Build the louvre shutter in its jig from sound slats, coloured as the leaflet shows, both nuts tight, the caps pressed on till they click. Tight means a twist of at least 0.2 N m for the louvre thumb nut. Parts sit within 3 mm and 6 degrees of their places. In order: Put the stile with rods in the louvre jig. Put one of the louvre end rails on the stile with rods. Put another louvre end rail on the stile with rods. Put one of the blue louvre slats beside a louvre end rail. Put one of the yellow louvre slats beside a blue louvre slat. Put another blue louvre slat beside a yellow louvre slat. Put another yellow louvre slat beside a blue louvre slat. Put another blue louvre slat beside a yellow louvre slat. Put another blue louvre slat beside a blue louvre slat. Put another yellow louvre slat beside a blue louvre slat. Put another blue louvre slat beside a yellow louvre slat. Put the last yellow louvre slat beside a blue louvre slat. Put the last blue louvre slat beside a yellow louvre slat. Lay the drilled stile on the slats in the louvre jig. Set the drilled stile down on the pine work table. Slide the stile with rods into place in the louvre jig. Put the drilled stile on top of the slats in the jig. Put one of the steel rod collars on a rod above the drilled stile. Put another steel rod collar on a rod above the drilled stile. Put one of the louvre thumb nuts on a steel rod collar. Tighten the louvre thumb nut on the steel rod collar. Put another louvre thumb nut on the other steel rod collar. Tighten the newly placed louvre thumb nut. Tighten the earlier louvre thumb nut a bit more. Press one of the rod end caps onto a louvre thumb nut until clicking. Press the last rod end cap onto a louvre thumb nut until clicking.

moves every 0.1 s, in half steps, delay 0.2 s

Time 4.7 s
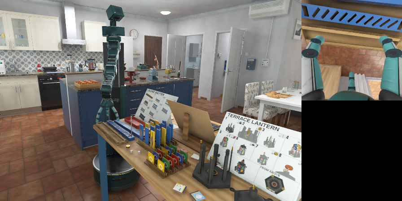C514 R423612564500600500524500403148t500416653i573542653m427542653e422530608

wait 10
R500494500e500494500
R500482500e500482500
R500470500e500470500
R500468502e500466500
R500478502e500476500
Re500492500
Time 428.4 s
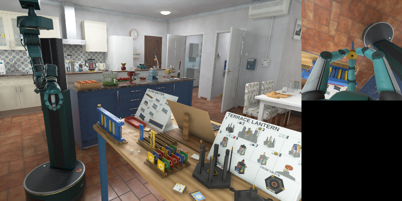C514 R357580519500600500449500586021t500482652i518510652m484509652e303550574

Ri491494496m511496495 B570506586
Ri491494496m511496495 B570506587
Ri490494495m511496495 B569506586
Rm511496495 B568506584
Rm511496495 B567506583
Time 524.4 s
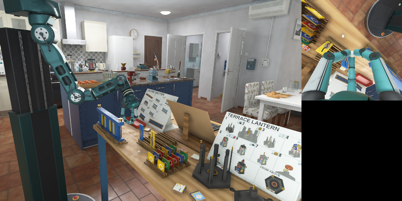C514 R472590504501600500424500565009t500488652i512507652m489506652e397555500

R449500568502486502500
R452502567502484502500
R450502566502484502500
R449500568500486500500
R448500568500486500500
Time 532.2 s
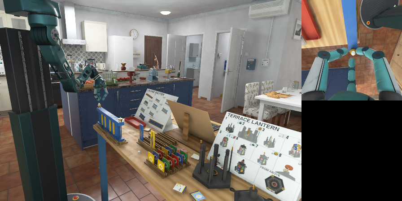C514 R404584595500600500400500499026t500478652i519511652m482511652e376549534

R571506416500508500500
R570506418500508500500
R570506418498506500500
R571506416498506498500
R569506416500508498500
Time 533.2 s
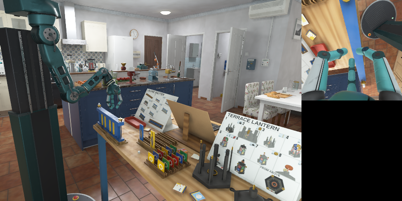C514 R441587552500600500401500511026t500478652i519511652m482511652e384557509

R571504416500508500500
R571504416498506498500
R570504418498506498500
R570506418500508498500
R570506418500508498500
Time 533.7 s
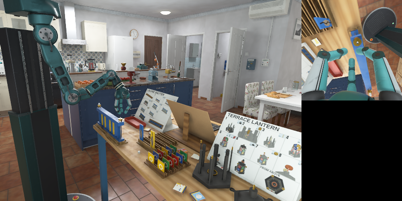C514 R460589529500600500402500518026t500478652i519511652m482511652e390557503

R571504416498508498500
R569504416498508500500
R568508418500506500500
R566522421500506498500
R559540430498506498500
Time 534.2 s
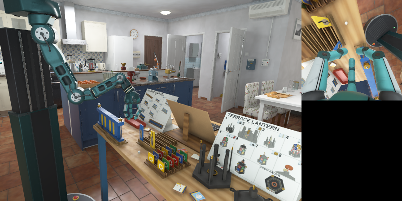C514 R478590508499600500403499524026t500478652i519511652m482511652e401554498

R538568454
R517594480
R502608496
R498610500500502498500
R498602502
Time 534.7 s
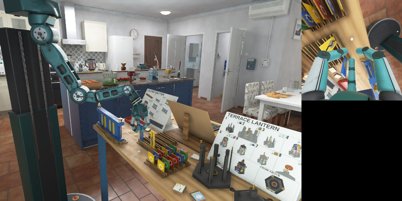C514 R487609497499600500404499527027t500478652i519511652m482511652e405552495

R498592502
R500568504
R500542502
R500520502
hold
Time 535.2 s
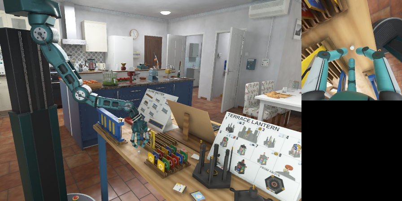C514 R487630497500600500404500528027t500478652i519511652m482511652e408551495

hold
hold
R498508500
R498518502
R498530502
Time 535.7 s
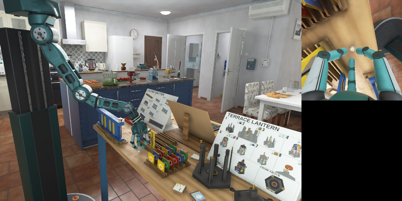C514 R487631497500600500404500528027t500478652i519511652m482511652e408551495

R498534500
R498532500
R500522500
R500512500
hold
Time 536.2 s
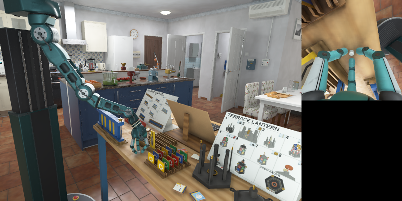C514 R487639497500600500404500528027t500478652i519511652m482511652e413548496

hold
Rt500502501i498499501m501499501
Rt500504500i497498500m503498500
Rt500505500i496498500m504498500
Rt500505500i495497500m504497500
Rt500505500m504498500
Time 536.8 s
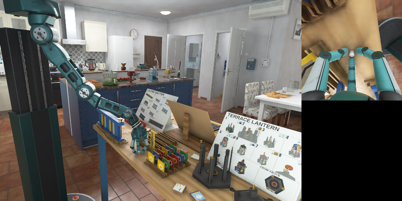C514 R487639497500600500404500528020t500482652i517510652m484509652e413548496

Rt500505500i496498500m504498500
Rt500505500i496497500m504498500
Rt500501500i496497500m504498500
Rt500502498i496498498m504498498
Rt500506496i492496495m508496495
R500502500t500509495i489494493m511494493
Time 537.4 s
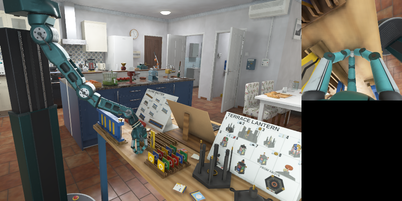C514 R487639497500600500404500528011t500487653i513507653m488507653e413548496

R500494500
R500484500
R500468500
R498458500
R500460500
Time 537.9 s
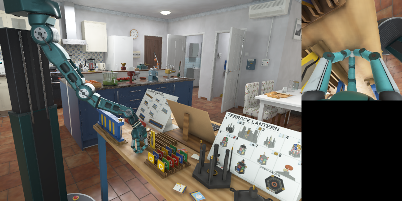C514 R487637497500600500404500528009t500488652i512507652m489507652e410550496

R498472500
R500484500
hold
hold
hold
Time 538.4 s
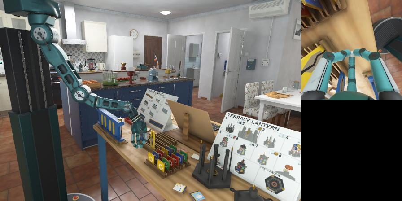C514 R487629497500600500404500528009t500488652i512507652m489506652e407551495

R500488500
R500472500
R500448500500502500500
R500426500500504500500
R500408500500506500500
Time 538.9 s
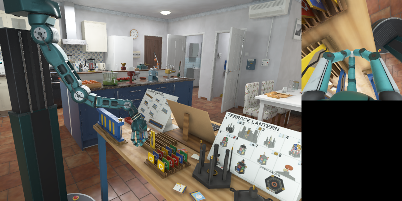C514 R487624497500600500404500528009t500488652i512507652m489506652e405552495

R498398500500506502500
R500394502500506502500
R497396506
R479410522500502502500
R459430539
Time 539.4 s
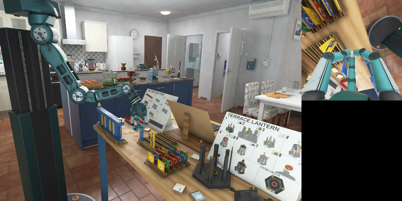C514 R486597498501600500406501533009t500488652i512507652m489507652e405552495

R444460550
R439484555502498502500
R439498557502496502500
R441502555502496502500
R443502554502496502500
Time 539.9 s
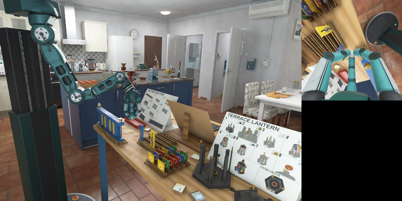C514 R473587510500600501405500532009t500488652i512507652m489506652e397555499

R443502554502496502500
R443500552502496502500
R446500550502496502500
R459500537500496502500
R473500525
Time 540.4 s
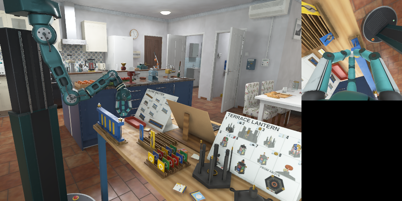C514 R458588524499600502404499528009t500488652i512507652m489506652e388558501

R487500510
hold
hold
hold
R502510502
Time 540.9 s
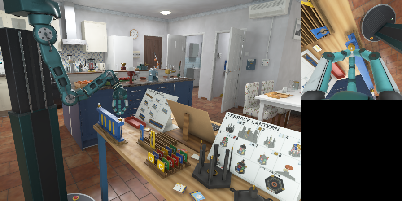C514 R454588527499600501404498527009t500488652i512507652m489506652e386558501

R502520502
R500528502
R500528500
R500524500
R500514500t500507497m510493494
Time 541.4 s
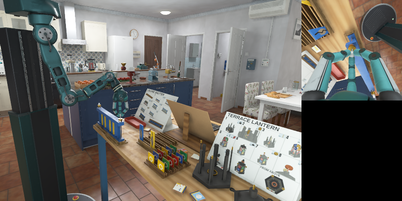C514 R454593527498600501404498527009t500488652i512507652m489506652e385559501

R500506500
Ri491493494m509493494
Ri491493494m509493494
Ri491493495m509493495
Rt500509496i488492493m512492493
Rt500515492i481488487m519488487
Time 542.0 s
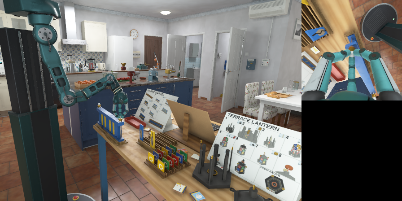C514 R454594527499600501404498527009t500488652i512507652m489506652e384559500

R500502500t500517491i478486485m522486485
R500504500m522486484
R500504500i478486485m521486485
R500508500t500516491i478486485m521486485
R500510502i478486485m521486485
R500512500i478486485m521486485
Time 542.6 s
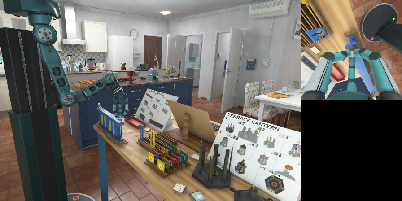C514 R454595527499600501404498527008t500489652i511507651m489506651e384559500

R500514500i478486485m521486485
R500514502i478486485m521486485
hold
R500514502
hold
hold
